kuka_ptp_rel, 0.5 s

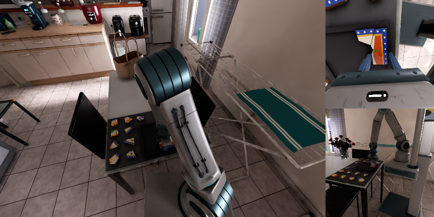R joints -45 29 -23 142 44 15 59, 344 124 793, 0 0 -100, -98 -21 0, 50. Torso joints 479. Base. Camera 3 147 1490, 68 -3 -74, -4 -100 0

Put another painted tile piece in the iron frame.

PTP_REL {A1 -3.11, A2 -2.39, A3 -8.79, A4 -3.37, A5 -7.15, A6 7.31, A7 3.73}
GRIP(56.6)
